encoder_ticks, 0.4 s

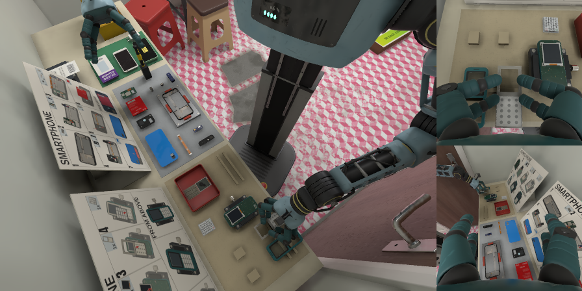R joints -42 35 64 119 115 -92 29, 303 -393 336, 49 70 -52, 80 -59 -5, 112, tips 19 -66 131, 19 66 131, -19 66 131, -19 -66 131. L joints -7 39 -31 108 19 -44 106, 435 181 36, 55 -25 -80, -41 -91 0, 19, tips 19 18 109, 19 -18 109, -19 -23 112, -19 23 112. Torso joints 828. Base. Camera 555 103 736, -35 -25 -90, -54 84 -3
1574,2446,2774,3407,3355,1001,2374,112,19,-66,131,19,66,131,-19,66,131,-19,-66,131,1964,2492,1694,3272,2263,1553,3257,19,19,18,109,19,-18,109,-19,-23,112,-19,23,112,828,0,0,2048

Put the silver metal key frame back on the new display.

1574,2446,2774,3407,3355,1001,2374,112,19,-66,131,19,66,131,-19,66,131,-19,-66,131,2023,2386,1638,3297,2163,1435,3300,19,19,18,109,19,-18,109,-19,-10,105,-19,11,104,828,0,0,2048
